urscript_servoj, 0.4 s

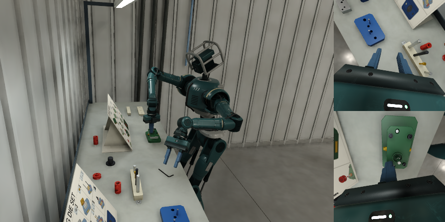R joints 111 0 -124 87 -64 59 156, 437 36 73, 1 1 -100, -99 -12 -1, 0. L joints 77 76 -70 81 -122 68 46, 540 613 180, 49 41 -77, 63 -78 -2, 44. Torso joints 426. Base. Camera 968 1523 817, -37 -86 -35, -92 38 6
servoj([1.9393, 0.0071, -2.1576, 1.5222, -1.1120, 1.0380, 2.7307]) # right
rq_move(255) # right
servoj([1.3459, 1.3319, -1.2266, 1.4069, -2.1367, 1.1948, 0.8043]) # left
rq_move(153) # left
set_torso([0.426])
set_base([0.000, 0.000, 0.0000])

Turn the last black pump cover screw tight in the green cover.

servoj([1.9489, 0.0001, -2.1679, 1.5222, -1.0951, 1.0402, 2.7558]) # right
rq_move(254) # right
servoj([1.3460, 1.3322, -1.2265, 1.4080, -2.1370, 1.1954, 0.8049]) # left
